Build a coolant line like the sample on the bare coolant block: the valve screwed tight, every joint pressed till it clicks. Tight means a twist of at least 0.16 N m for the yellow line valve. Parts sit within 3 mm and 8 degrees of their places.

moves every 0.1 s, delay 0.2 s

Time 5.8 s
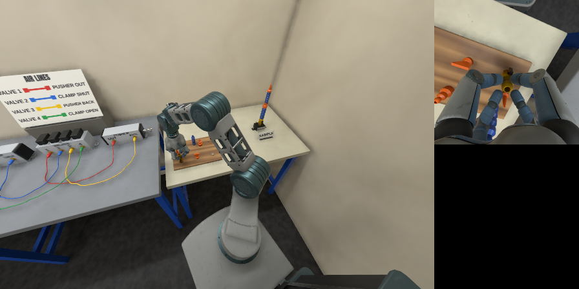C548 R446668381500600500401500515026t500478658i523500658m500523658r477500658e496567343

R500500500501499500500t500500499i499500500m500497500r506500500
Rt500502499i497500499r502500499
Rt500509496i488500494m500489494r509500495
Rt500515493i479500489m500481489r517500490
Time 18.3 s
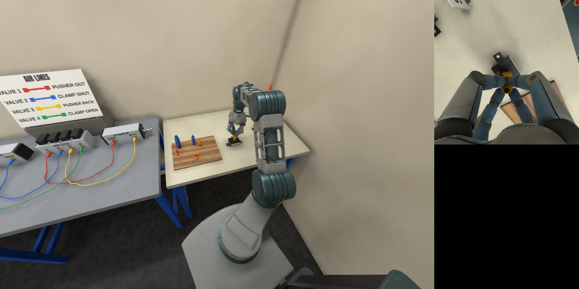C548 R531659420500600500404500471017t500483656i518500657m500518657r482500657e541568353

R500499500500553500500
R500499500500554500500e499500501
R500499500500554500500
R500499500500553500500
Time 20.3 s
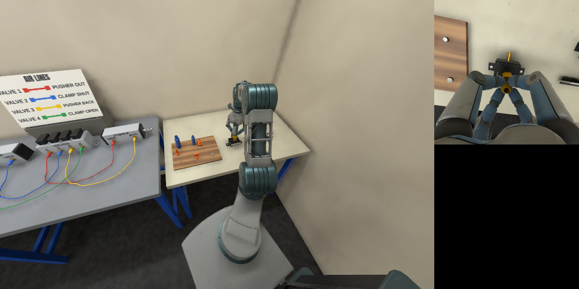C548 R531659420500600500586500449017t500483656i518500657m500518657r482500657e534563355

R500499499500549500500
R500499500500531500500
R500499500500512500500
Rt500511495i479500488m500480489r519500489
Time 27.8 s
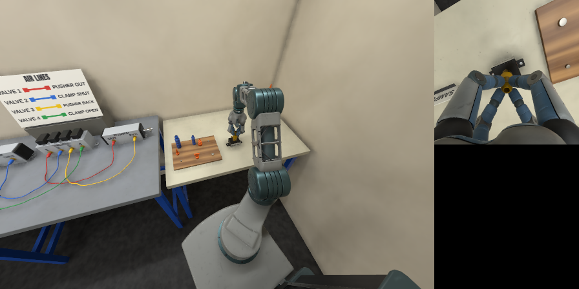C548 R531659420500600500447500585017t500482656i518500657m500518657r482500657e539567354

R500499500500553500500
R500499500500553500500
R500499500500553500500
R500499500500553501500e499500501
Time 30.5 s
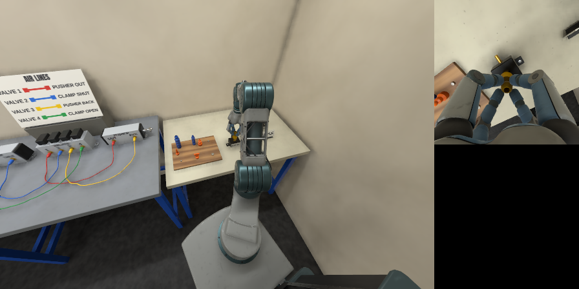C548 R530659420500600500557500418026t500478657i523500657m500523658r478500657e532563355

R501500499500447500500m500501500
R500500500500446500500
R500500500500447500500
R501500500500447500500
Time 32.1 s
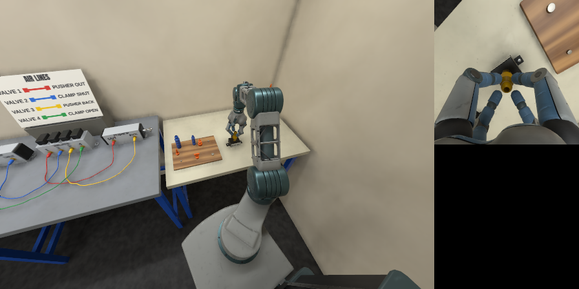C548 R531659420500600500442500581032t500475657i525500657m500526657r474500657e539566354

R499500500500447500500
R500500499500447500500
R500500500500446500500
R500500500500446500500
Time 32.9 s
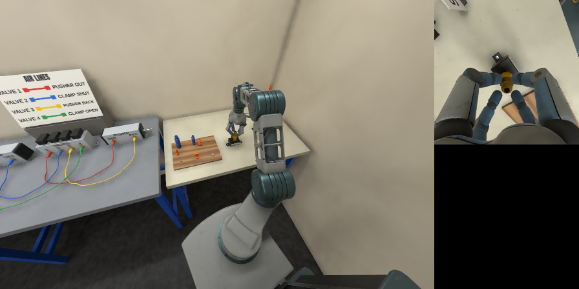C548 R531659420500600499415500448032t500475657i525500657m500526657r474500657e541569354

R500500500500480500500
hold
hold
hold
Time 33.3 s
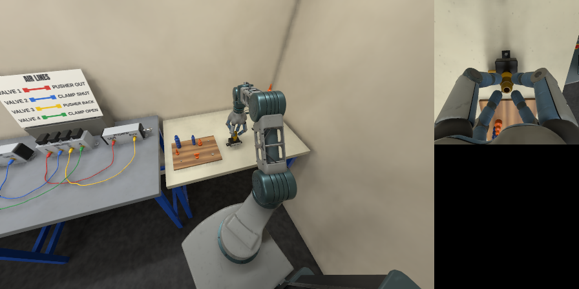C548 R531659420500600500448500414032t500475657i525500657m500526657r474500657e541569353

Rt500504500i496500500m500496500r505500500
hold
R500500500500501500500i496500500m500496500r505500500
Rt500504500i496500500m500496500r505500500
Ri496500500m500496500r505500500
R500500500500503500500t500504500i496500500m500496500r505500500
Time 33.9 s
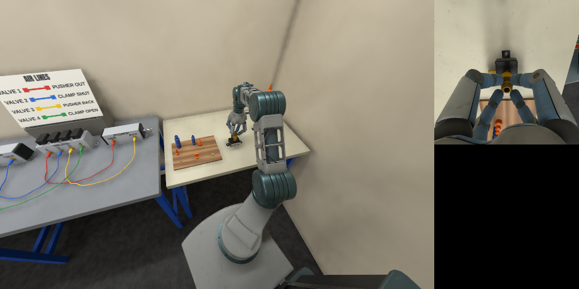C548 R531659420500600500447500415024t500479657i522500657m500522657r479500657e541569354

R500500499500512500500t500502499i496500498m500496498r505500498e502502499
R500500499500524500500t500508496i486500493m500486493r515500492
R500500500500538500500t500514492i477500487m500477487r524500486
R500500500500548500500t500516491i475500485m500475485r526500483
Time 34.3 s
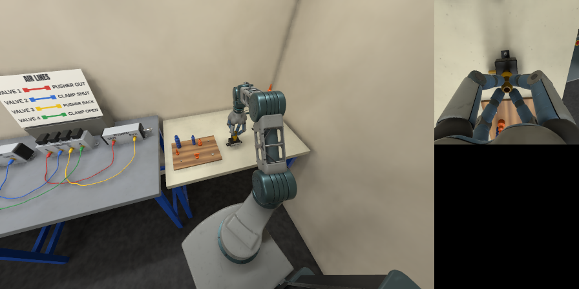C548 R531659420500600500437500422020t500481657i520500657m500519657r481500658e542570353

R500499500500553500500
R500499500500554500500
R500499500500554500500r525500485
R500499500500554500500e499499500
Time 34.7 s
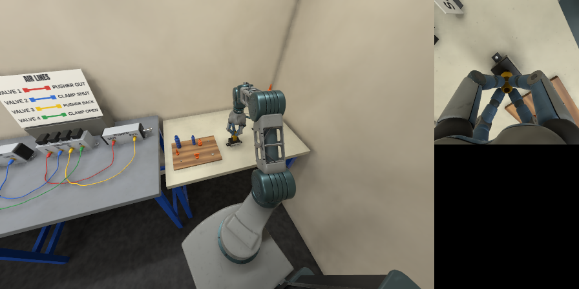C548 R531659420500600500404500473017t500482656i518500656m500518656r483500657e541568354

R500499500500554500500
R500499500500553500500
R500499500500553500500
R500499500500554500500
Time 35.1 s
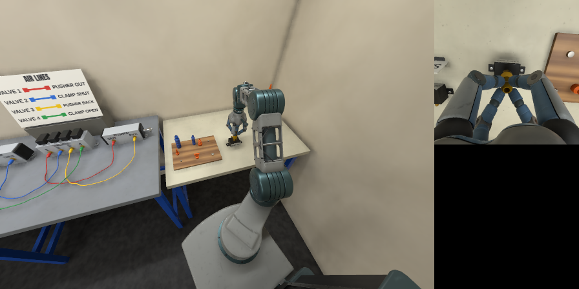C548 R531659420500600500419500559017t500482656i518500656m500518656r483500657e540567354

R500499500500554500500
R500499500500554500500e499499500
R500499500500554500500
R500499500500554501500
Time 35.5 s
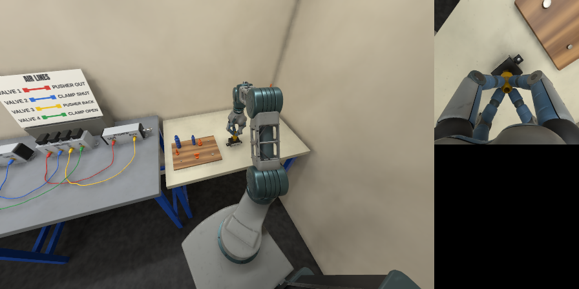C548 R531660420500600500486500599017t500482656i518500656m500518656r483500657e538566354

R500499500500554500500
R500499500500553500500
R500499500500553500500
R500499500500554500500
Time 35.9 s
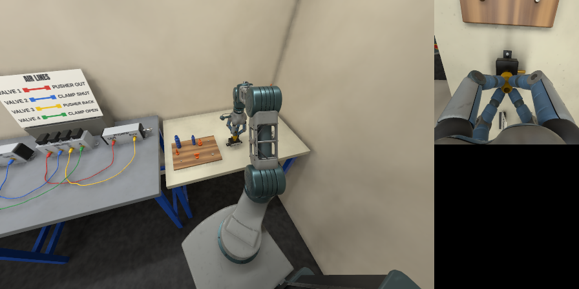C548 R531660420500600500553500585017t500482656i518500656m500518656r483500657e537565355

R500499500500554500500e498498500
R500499500501554500500
R500499500501554500500
R500499500500553500500
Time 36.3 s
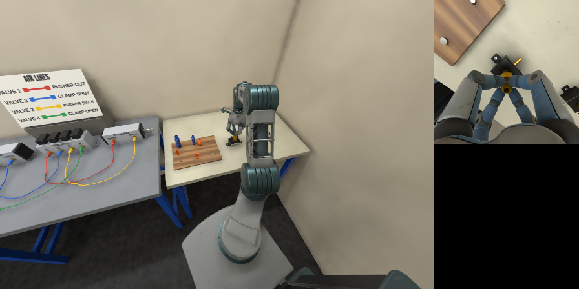C548 R531660420500600500599500511017t500482656i518500656m500518656r483500657e535564355

R500499500500545500500
R500499500500537500500
R501499500500530500500
R501499500500524500500
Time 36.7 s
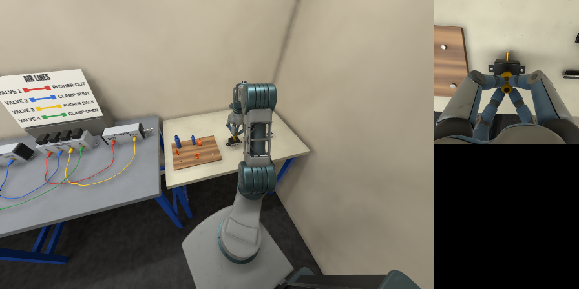C548 R530660420500600500587500450017t500482656i518500657m500518656r483500657e533563355

R500499500500515500500
hold
hold
Rt500511495i481499490m500481490r519499489
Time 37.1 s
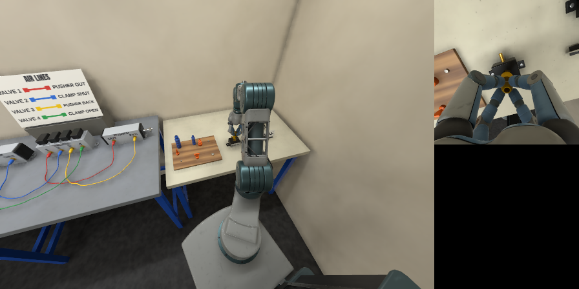C548 R531660420500600500566500425017t500483656i518500657m500518657r483500657e532563355

Rt500504498i493500497m500493497r507500497
R501499500500500500500t500499500i501500500m500501500r499500500
R501498500t500497500i503500500m500503500r497500500
R500490500500499500500t500495500i505500500m500505500r495500500
R496479500500497500500t500482500i517500500m500517500r481500499e502496492
R483470498500492500500i516500500m500516500r481500499
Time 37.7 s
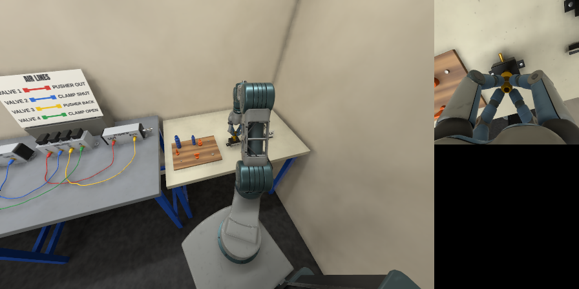C548 R531659420500600500565500424022t500480656i520500657m500521657r480500658e532563355

R469468496500487500500t500488501i512500500m500512500r487500500
R455476495500483500500
R448486494499482500500
R446494494499482500500
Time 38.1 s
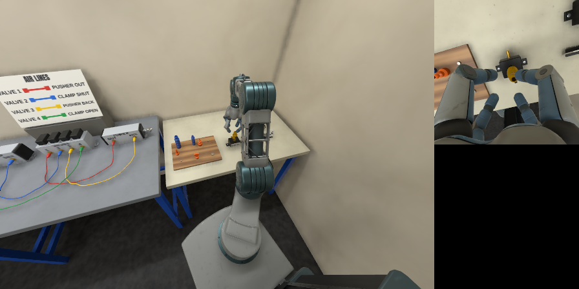C548 R521647419500600501576501435055t500463657i537500657m500537657r462500657e528559350

R444498493500482500500
R444499493500482500500
R444499494500482500500
R445500494500482500500
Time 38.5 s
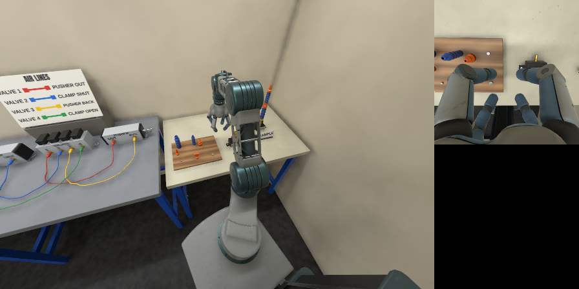C548 R501644417500600500589500454057t500462657i538500657m500538657r462500657e520559350

R445500493500482500500
R445500493500482500500e474509505
R444500494500482501500
R445500494500482501500
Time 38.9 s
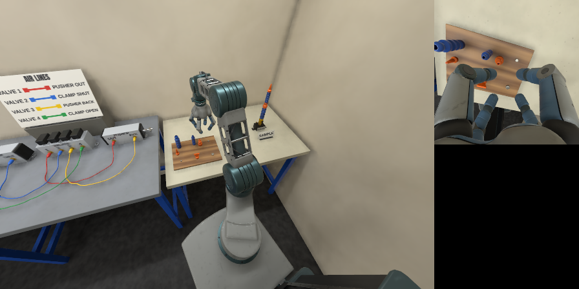C548 R474644414501600500599499483057t500462657i538500657m500538657r462500657e504562352

R445501494500481500500
R447506494500481500500
R452511495500482501500
R468516496500487501500
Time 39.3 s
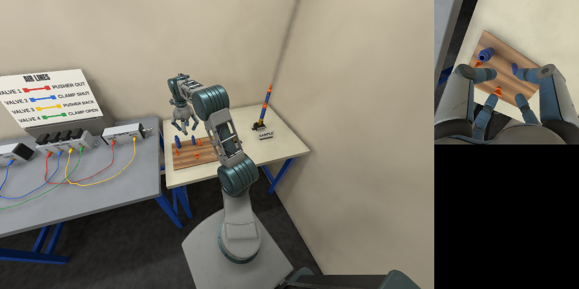C548 R450644411501600500599499511057t500462657i538500657m500538657r462500657e490568354

R484517498501492500500
R495511499501496500500
hold
R500500500
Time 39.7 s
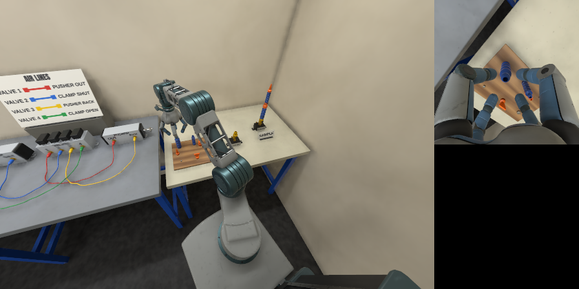C548 R438651409501600500596499528057t500462657i538500657m500538657r462500657e483572355

hold
R500501500t500505500i496500500m500495500r505500500
R500506500
R501512500t500505500i496500500r505500500
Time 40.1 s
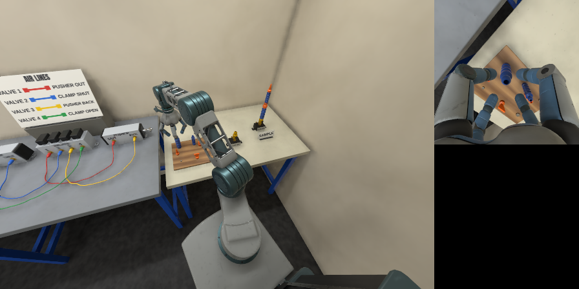C548 R438651409500600500596500529055t500463657i537500657m500537657r462500657e483572355

R500516500t500505500i496500500m500496500r505500500
R500518500499500501500t500505500i496500500m500496500r505500500
R500519500t500505500i496500500m500496500r505500500
R501519501t500505500i496500500m500496500r505500500
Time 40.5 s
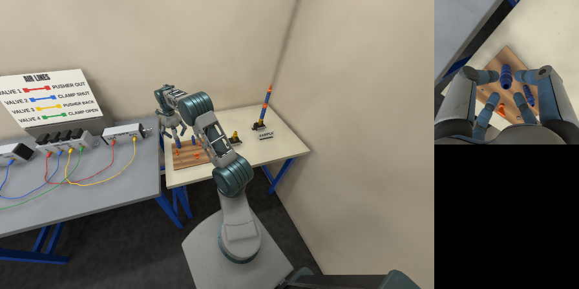C548 R438658409500600500596500529043t500470657i532500657m500531657r469500657e483573356

R500517500t500505500i496500500m500496500r505500500
R500514500t500505500i496500500m500496500r505500500
R500508500t500505500i496500500m500496500r505500500
R500503500500499500500t500505500i496500500m500496500r505500500
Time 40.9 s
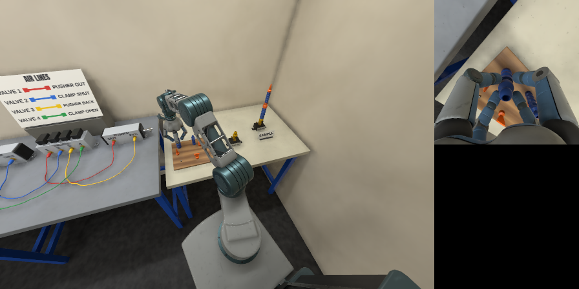C548 R438665410500600499596500529032t500476658i527500657m500527657r475500657e482575358

Rt500501500i496500500m500495500r505500500
Ri496500500m500501500r499500500
R500500500500499500500t500502499i499500500m500499499r502500499
R500499500t500513494i484500493m500482492r518500491
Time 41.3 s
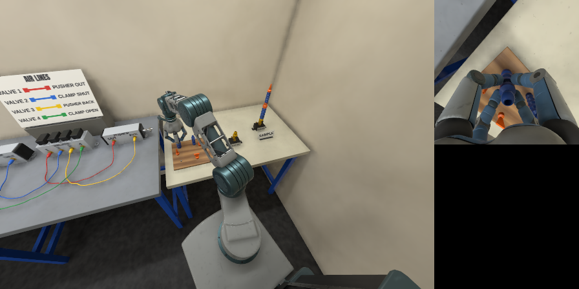C548 R438666410500600499596500530028t500478658i524500658m500525658r477500658e482576358

R500493500t500521489i472500484m500469483r532500482
R500486500t500522488i470500481m500467481r533500480
R500482500r531500481
R500483500t500520489
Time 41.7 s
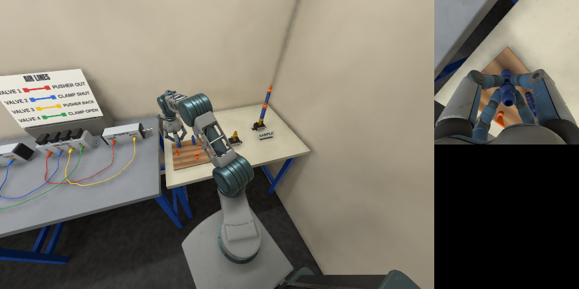C548 R438663410500600499595501530024t500481657i522500657m500524657r479500657e482575357

R500490500i471500482
hold
hold
R500489500500501500500
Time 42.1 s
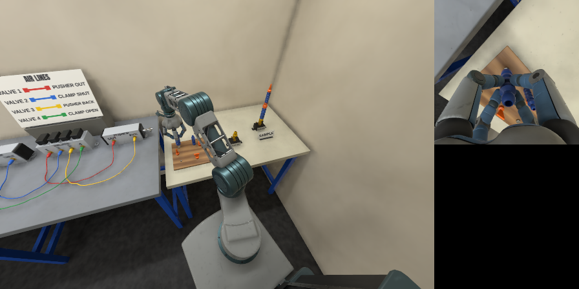C548 R438658409500600499595501530024t500481657i522500657m500523657r479500657e483573357

R501477500500503500500e505496497
R506463501500505500500e509492495
R514456502500507500500t500521488i469500480m500466479r533500479e512487493
R526457503500509500500e519485493
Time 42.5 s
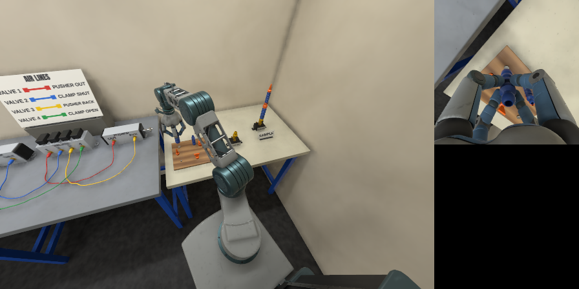C548 R439652409500600500596500528024t500481657i522500657m500523657r479500657e484572356

R537466504500510500500t500524486i465500477m500462475r536500475
R548479506500510499500t500526484i462500473m500459471r540500471
R552489506500510499500t500527483i460500471m500457469r541500469
R554496506499509500500t500525485i464500474m500461473r538500473
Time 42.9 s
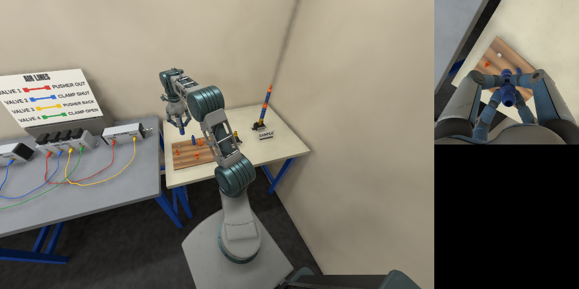C548 R451635411499600500599501515024t500481657i521500657m500523657r480500657e492566353

R555500507499509500500t500524486i465501476m500462474r537501475
R555501507500509499500t500521488i468501479m500465478r533501478
R553501506500508499500t500519490i471501482m500468481r531501481
R554501506500508500500t500521489i469501480m500466479r533501479
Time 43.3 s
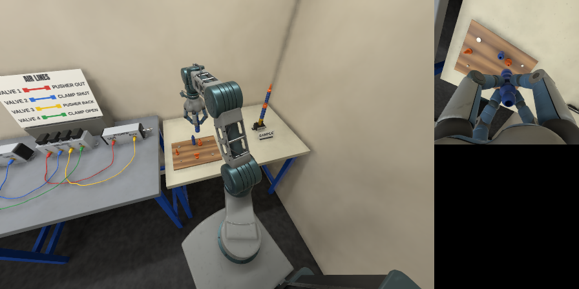C548 R474634414499600500600501501024t500481656i521500657m500523657r480500657e505561350

R555501507500509500500t500519490i471501482m500468481r531501481e530497498
R554501506500509499500i471501482r531501481
R554500506500508499500i471501482r531501481
R554501506499508500500
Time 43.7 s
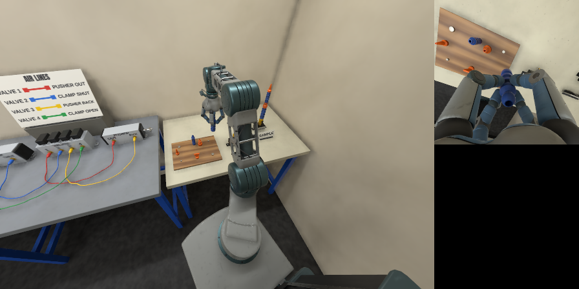C548 R501635417500600500599500486024t500481657i522500657m500523657r480500657e521559348

R554501506499509500500
R551501506500508500500
R544500505501507499500
R527500503
